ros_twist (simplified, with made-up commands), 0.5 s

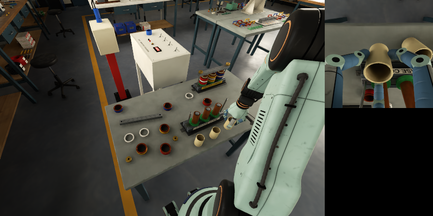R 270 -343 86, 0 0 -100, 50 87 0, 38, tips 0 -27 146, 22 13 146, -25 14 146. Base. Camera 43 177 709, 59 -27 -76, -42 -91 0

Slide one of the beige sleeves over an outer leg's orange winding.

twist: {linear: {x: 0.139, y: 0.008, z: 0.176}, angular: {x: 0.00, y: 0.00, z: 0.00}}
gripper: {position: 0.023}
thumb: {thumb_x: 0.000, thumb_y: 0.000, thumb_z: 0.000}
index: {index_x: 0.000, index_y: 0.000, index_z: 0.000}
middle: {middle_x: 0.000, middle_y: 0.000, middle_z: 0.000}
cmd_vel: {linear: {x: 0.000, y: 0.000}, angular: {z: 0.000}}
